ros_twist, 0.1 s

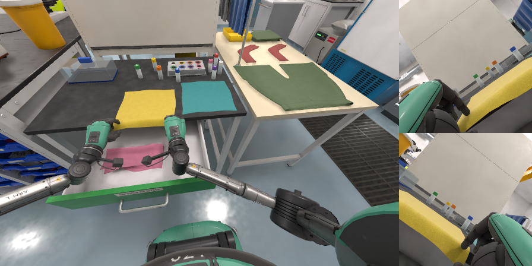R 554 50 817, 75 9 -66, 66 4 75, 12, tips 15 27 124, 16 64 126, 6 43 75, -10 40 66, -22 39 60. L 560 268 818, 76 -10 -65, -65 5 -76, 13, tips 15 -27 124, 16 -66 126, 6 -44 75, -10 -40 66, -21 -39 59. Base. Head -8 42. Camera 155 -11 1248, 61 -10 -78, -14 -99 2

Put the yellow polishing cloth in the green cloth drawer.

right_twist: {linear: {x: -0.008, y: -0.009, z: 0.000}, angular: {x: 0.00, y: 0.00, z: 0.00}}
right_gripper: {position: 0.005}
right_thumb: {thumb_x: 0.000, thumb_y: 0.011, thumb_z: 0.000}
right_index: {index_x: 0.000, index_y: -0.015, index_z: 0.000}
right_middle: {middle_x: 0.000, middle_y: 0.000, middle_z: 0.000}
right_ring: {ring_x: 0.000, ring_y: 0.000, ring_z: 0.000}
right_little: {little_x: 0.000, little_y: 0.000, little_z: 0.000}
left_twist: {linear: {x: 0.000, y: 0.000, z: 0.000}, angular: {x: 0.00, y: 0.00, z: 0.00}}
left_gripper: {position: 0.005}
left_thumb: {thumb_x: 0.000, thumb_y: -0.012, thumb_z: 0.000}
left_index: {index_x: 0.000, index_y: 0.022, index_z: 0.001}
left_middle: {middle_x: 0.000, middle_y: 0.000, middle_z: 0.000}
left_ring: {ring_x: 0.000, ring_y: 0.000, ring_z: 0.000}
left_little: {little_x: 0.000, little_y: 0.000, little_z: 0.000}
cmd_vel: {linear: {x: 0.000, y: 0.000}, angular: {z: 0.00}}
head: {pan: 0.00, tilt: 0.00}
